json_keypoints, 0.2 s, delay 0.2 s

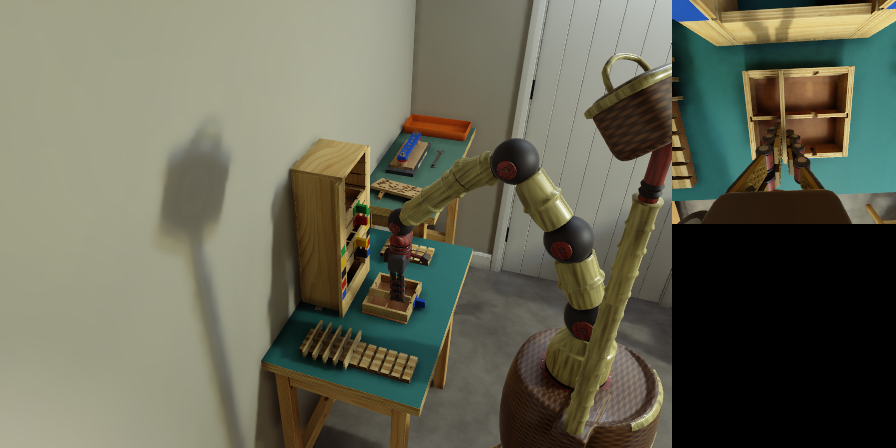R 587 23 59, -1 0 -100, 28 -96 0, 5. Base. Camera -131 1192 1268, 53 -64 -56, -78 -62 -3
{"arm": {"points": [587.7, 23.5, 179.5, 583.5, 35.4, 59.5, 590.4, 11.5, 59.4]}, "base": [0.0, 0.0, 0.000]}

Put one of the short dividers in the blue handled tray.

{"arm": {"points": [587.0, 23.6, 167.8, 583.4, 33.2, 47.9, 588.9, 14.0, 47.8]}, "base": [-0.2, 0.2, 0.000]}
